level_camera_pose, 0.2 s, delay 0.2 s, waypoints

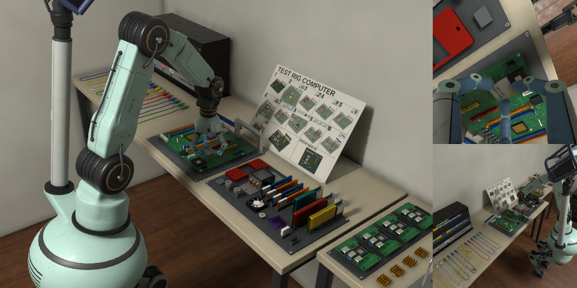R -27 839 1313, -3 100 -3, -91 -1 42, 34, tips 0 -29 132, 18 10 131, -21 14 132. Base. Camera 891, 0 52 85, 100 0 0
R493710578497600497409499542034t500500500i500500500m500500500 B500500500

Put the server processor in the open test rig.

R483710601497600498409498541019t500504498i498499499m505496497
